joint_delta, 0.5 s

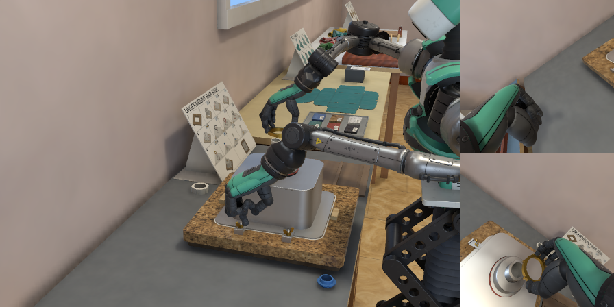R joints 108 39 -97 122 62 -83 88, 453 -50 1049, 1 0 -100, 100 -4 1, 54, tips 15 14 124, 21 82 126, 4 82 126, -13 75 122, -27 78 109. L joints 105 103 -102 124 69 -57 32, 421 415 1003, 1 0 -100, -100 -9 -1, 0, tips 22 -44 81, 17 -48 125, 6 -43 75, -10 -40 66, -22 -38 60. Torso joints 289. Base. Camera 167 1330 1513, 28 -89 -36, -95 -30 0

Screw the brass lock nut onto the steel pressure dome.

R493458475497479508539485t502528494i499482498m501489498r500501500l500500500 L501501502501502498499500t500500500i500500500m500500500r500500500l499500501 T499 B500500500
